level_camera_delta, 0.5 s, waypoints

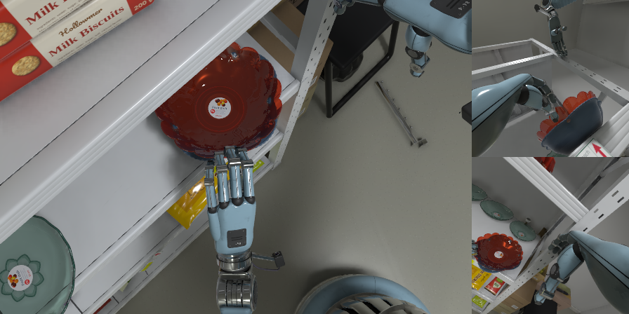R 190 615 307, 0 100 0, -68 0 73, 108, tips 16 23 126, 25 155 127, 7 155 127, -11 156 122, -28 156 103. L -11 877 189, -20 34 92, -8 93 -36, 28, tips 17 -67 126, 25 -111 127, 7 -111 127, -11 -112 123, -27 -114 106. Camera 961, -1 98 22, 100 1 0

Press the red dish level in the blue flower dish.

R500500500 L497504499487497489499t500500500i500500500m499500500r500500500l500500500
